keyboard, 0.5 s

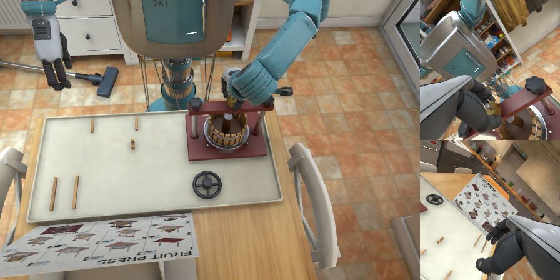R -307 572 481, 0 100 0, 10 0 -100, 44, tips 15 17 124, 21 76 125, 4 77 125. L 103 651 484, 0 100 0, 29 -1 -96, 30, tips 16 -23 124, 21 -68 125, 4 -68 126. Base. Camera 860, 6 88 48, 100 -6 0

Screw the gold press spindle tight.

L> a1 s1 q62 z5 thumb 0 -1 0
